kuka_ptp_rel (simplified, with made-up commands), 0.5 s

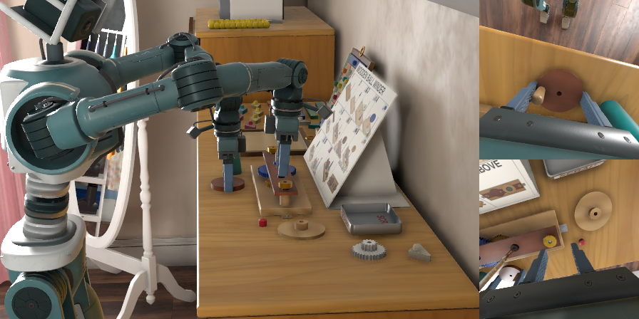R joints 110 17 -109 73 -65 87 54, 518 -79 1142, -7 -1 -100, -3 -100 2, 46. L joints 104 37 -110 113 -85 75 -108, 406 132 1044, 0 0 -100, 1 100 0, 83. Torso joints 500. Base. Camera 333 -1755 1660, 5 96 -28, 100 -6 -1

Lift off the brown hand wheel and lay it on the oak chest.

R: PTP_REL {A1 -0.53, A2 -2.29, A3 -5.45, A4 2.66, A5 -2.32, A6 -8.87, A7 24.74}
L: PTP_REL {A1 -0.08, A2 -0.01, A3 -0.06, A4 0.01, A5 -0.11, A6 -0.09, A7 0.03}
L: GRIP(72.9)
SET_torso({t1 0.8})
